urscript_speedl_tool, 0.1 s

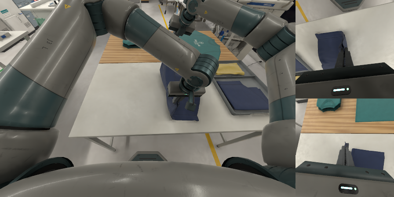R 147 321 674, -22 86 47, 97 25 -1, 3. L 145 429 288, 0 96 27, -100 0 1, 4. Base. Head 0 54. Camera 1415, 0 82 58, 100 0 0

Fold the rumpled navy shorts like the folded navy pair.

speedl(in_tool([0.010, 0.157, -0.015, 0.14, -0.03, 0.03]), a=5) # right
rq_move(255) # right
speedl(in_tool([-0.003, -0.091, 0.015, 0.02, 0.03, 0.54]), a=5) # left
rq_move(244) # left
set_base([0.000, 0.000, 0.00])
set_head([0.00, 0.00])
